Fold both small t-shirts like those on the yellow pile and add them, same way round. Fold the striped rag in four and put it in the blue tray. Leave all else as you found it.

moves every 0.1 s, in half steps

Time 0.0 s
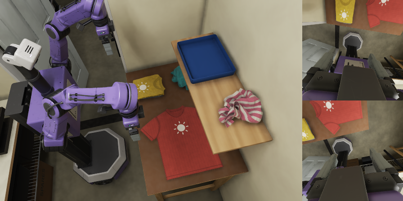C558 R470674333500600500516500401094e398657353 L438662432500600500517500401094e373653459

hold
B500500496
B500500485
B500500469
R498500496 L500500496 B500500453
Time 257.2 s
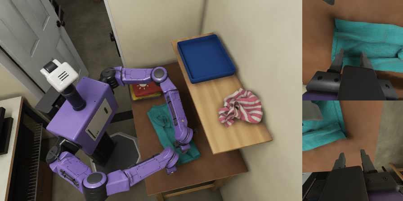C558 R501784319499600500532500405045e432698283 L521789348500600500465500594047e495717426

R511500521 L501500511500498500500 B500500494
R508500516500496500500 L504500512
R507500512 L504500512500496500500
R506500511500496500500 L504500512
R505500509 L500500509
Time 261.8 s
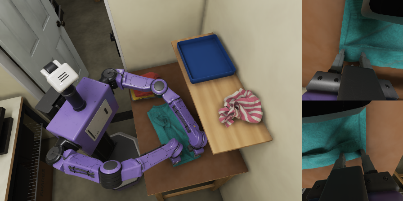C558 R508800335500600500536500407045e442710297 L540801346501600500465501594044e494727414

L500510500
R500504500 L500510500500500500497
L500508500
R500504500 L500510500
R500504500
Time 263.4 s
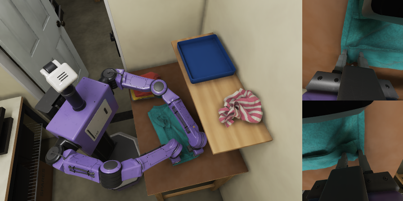C558 R508802335501600500536500407033e442711298 L540802346501600500465500593032e494728413

R502506499501500502495 L502508499498500501495
L501508497500500500500
R502508499501500502495 L501508497500500500495
hold
R500506500500500500495 L502508499500500500495
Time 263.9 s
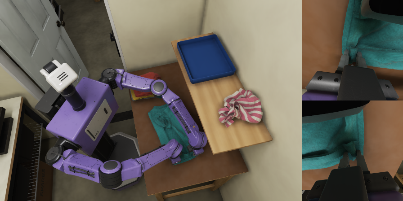C558 R508802335500600500536500407024e442711297 L540802346501600500464500593023e493728413

hold
R502508499498500501494 L502508499500500500494
hold
R501508497500500500493 L502510499500500500493
R501508497500500500493 L502510499500500500493
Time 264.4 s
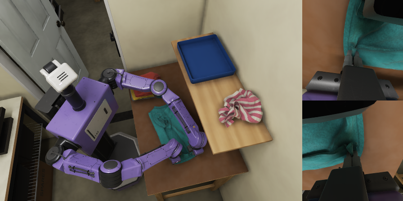C558 R508802335501600500536500407006e442711298 L540802346501600500464500593008e494728413

hold
L502508499
hold
R501506497501500502490
hold
R502508499 L500510500
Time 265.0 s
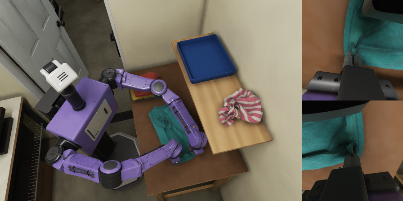C558 R508802335501600500536500407004e442711297 L540802346501600500464500593008e494728413

hold
L502508499
hold
hold
L500510500
hold
hold
L502508499
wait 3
L502510499
hold
hold
R502510499 L500508500
hold
hold
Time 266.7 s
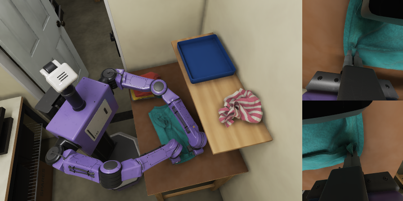C558 R508802335501600500536500407004e442711297 L540802346501600500464500593008e494728413

R500508500 L502510499
hold
L502508499
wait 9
L502510499
hold
L500508500
hold
hold
hold
hold
L502510499
hold
L502508499
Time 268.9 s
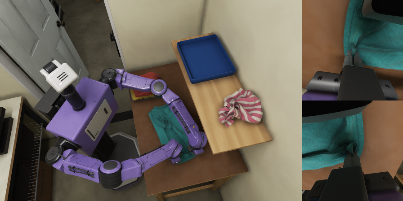C558 R508802335501600500536500407004e442711297 L540802346501600500464500593008e494728413

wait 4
L502510499
hold
hold
R500502500 L501500502
R499492503 L498490505
R497478506500500500500 L498476508
R495464512501500497500 L494464514501498497500
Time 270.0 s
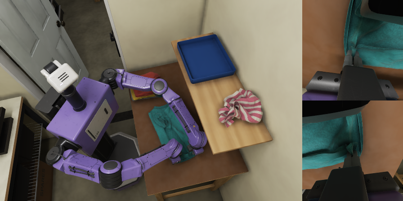C558 R508801335501600500536500407004e441710297 L540800346501600500465500594007e494726415

R491458516502498495500 L492454518503498494500
R491458521503498494500 L489454522505498493500
R489460522504498491500 L490456524504498491500
R490462524504498491500 L488460524504498491500
R488464524504498491500 L488462529504498491500
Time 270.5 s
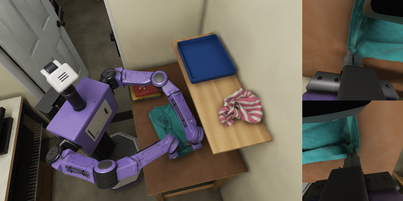C558 R506792339506600503537500407004e439702296 L538791350506600502463500593007e495718422

R487466527503498494500 L486464533505498493500
R486468528503498494500 L486466533503498494500
R486470530503498494500e491478496 L484466534503498494500e501476540
R486470530502498492500e491478496 L487466534503498494500
R487470532502498492500 L485466535503498494500
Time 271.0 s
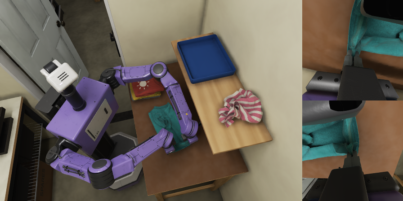C558 R503784346512599506538501408004e436696295 L534783358512599505462500592007e495711431

R486472533503498494500 L483472536503498494500
R485476535502498495500 L481476537503498494500
R483480536503498496500 L482478539
R481482537501498497500 L481480542503498496500
R482482539501498497500 L481482542
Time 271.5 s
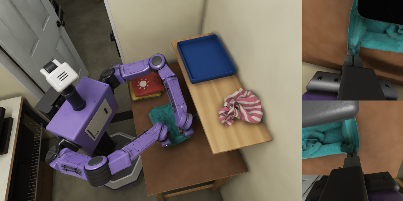C558 R500779353516598507539501408004e434691297 L531777366517598507460500592007e494706440

R484482538501498497500 L481482542501498497500
R486486533501498497500 L485484535
R490490524 L487488527502498499500
R493494513 L492494515
hold
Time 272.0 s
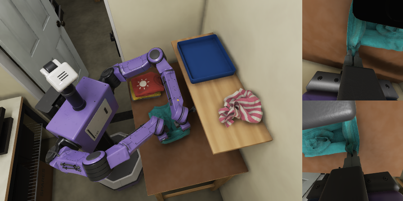C558 R497776361518598508541500409004e434688301 L527774374518598508459500591007e492703448

L500500500
hold
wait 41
L499500498
R499500498 B500500502
R498500496 L500500496500502500500 B500500504
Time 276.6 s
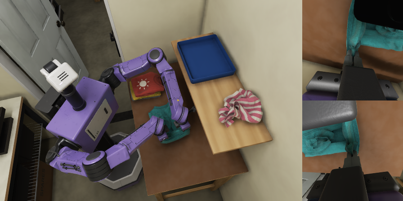C558 R496776361518598508541500409004e434688301 L527774374518598509459500591007e492703448

R497500495 L499500494 B500500506
R497500495500502500500 L500500491 B500500508
R498500492 L499500489500502500500 B500500510
R498500488500504500500 L499498485 B500500512
R496500484500504500500 L497498481500504500500e504506486 B500500513
